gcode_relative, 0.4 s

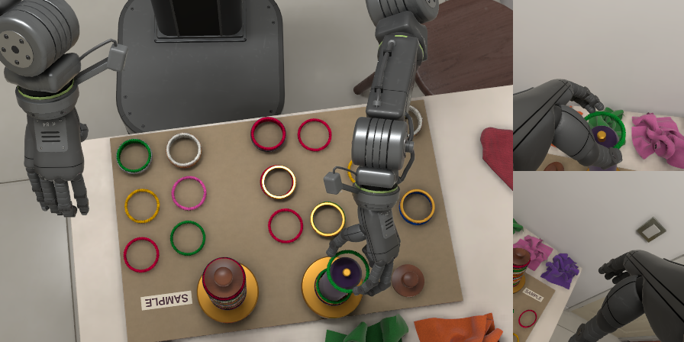R 563 -80 469, 0 0 -100, 100 0 0, 81, tips 13 -10 103, 18 89 104, 3 90 105, -11 90 102, -24 88 86. L 663 265 250, 40 -48 -78, -81 -59 -6, 56, tips 13 -6 104, 20 -71 105, 5 -77 105, -8 -35 49, -18 -34 45. Camera 802 122 1370, -25 1 -97, 2 100 1

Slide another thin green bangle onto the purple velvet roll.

T2 G91 G1 X0.3 Y-1.7 Z-15.4 A0.0 B0.0 C0.0 S41.3
